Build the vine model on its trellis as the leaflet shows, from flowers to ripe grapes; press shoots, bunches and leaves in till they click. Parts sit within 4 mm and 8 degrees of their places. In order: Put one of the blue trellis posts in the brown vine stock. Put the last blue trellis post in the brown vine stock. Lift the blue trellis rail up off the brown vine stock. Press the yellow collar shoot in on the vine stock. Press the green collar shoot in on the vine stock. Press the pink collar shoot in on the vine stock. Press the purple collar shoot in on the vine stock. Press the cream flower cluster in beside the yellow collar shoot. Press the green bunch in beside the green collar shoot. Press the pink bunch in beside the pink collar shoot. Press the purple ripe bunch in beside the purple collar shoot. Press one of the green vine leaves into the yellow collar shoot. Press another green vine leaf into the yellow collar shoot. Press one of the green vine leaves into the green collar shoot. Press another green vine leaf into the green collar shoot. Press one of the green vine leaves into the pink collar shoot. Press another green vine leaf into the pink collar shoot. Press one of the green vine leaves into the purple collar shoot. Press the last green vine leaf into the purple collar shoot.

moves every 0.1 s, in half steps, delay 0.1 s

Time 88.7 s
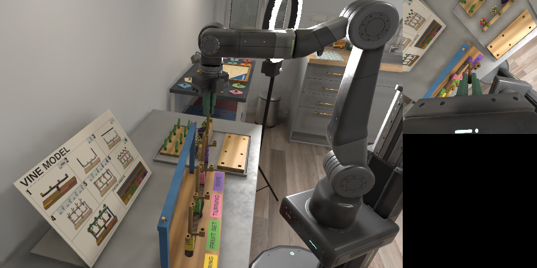C530 R510593443500600500579500562008e597516415

R502518500
R502510500
hold
hold
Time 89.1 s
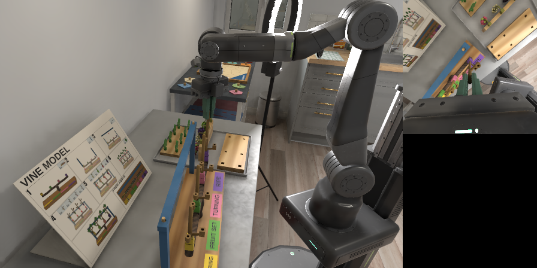C530 R510595442500600500579500562008e596516415

R502500500
R502498500
R502496500
hold
hold
R502500500
R502504500500500500524
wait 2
R502504500
hold
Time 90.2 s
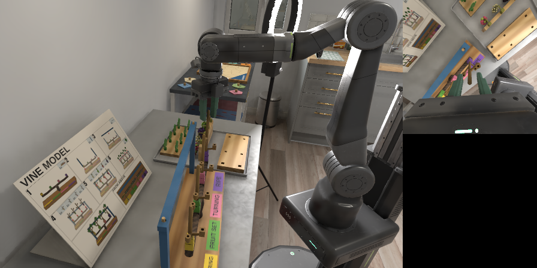C530 R510595443500600500579500562032e596516415

hold
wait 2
R502482500
R502462500
R502442500500502500500
